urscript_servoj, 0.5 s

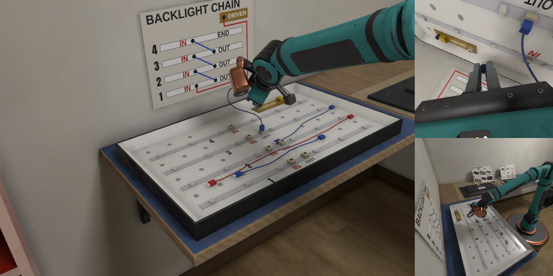R joints 28 6 105 -28 31 -9, 724 -411 102, 44 -51 -74, 12 85 -52, 12. Camera 276 534 554, 49 -72 -48, -84 -53 -7
servoj([0.4844, 0.1067, 1.8340, -0.4937, 0.5480, -0.1587])
rq_move(228)

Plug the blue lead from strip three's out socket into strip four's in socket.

servoj([0.4658, 0.1129, 1.8382, -0.1493, 0.4876, -0.0956])
rq_move(255)
